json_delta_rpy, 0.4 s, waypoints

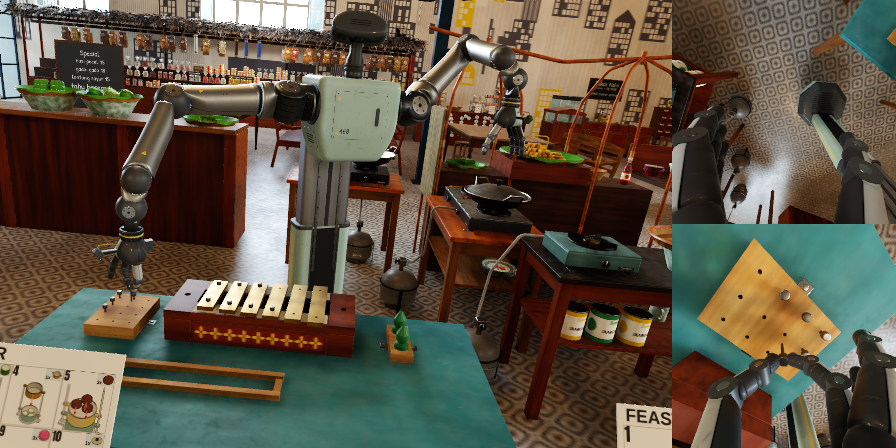R 234 -722 898, -8 -4 -100, -93 -35 9, 6, tips 0 -13 143, 23 82 143, 0 10 145, -23 85 142. L 313 462 1306, 0 0 -100, 0 -100 0, 126, tips 0 76 145, 23 -74 147, 0 -74 147, -23 -74 147. Base. Camera 1542 -759 1517, -85 43 -31, 42 90 9

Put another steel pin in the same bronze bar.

{"right": {"position": {"x": 24.6, "y": 76.8, "z": 40.0}, "rotation": {"roll": 0.2, "pitch": 0.1, "yaw": 0.0}, "grip": 0.00, "thumb": {"thumb_x": 0.0, "thumb_y": 25.9, "thumb_z": -14.8}, "index": {"index_x": 0.0, "index_y": -3.1, "index_z": 1.2}, "middle": {"middle_x": 0.0, "middle_y": -38.1, "middle_z": -26.6}, "ring": {"ring_x": 0.0, "ring_y": 0.0, "ring_z": 0.1}}, "left": {"position": {"x": 0.2, "y": 0.9, "z": -0.2}, "rotation": {"roll": -0.1, "pitch": 0.0, "yaw": 0.0}}, "base": {"forward": -0.1, "left": 0.5, "turn_left": 0.0}}
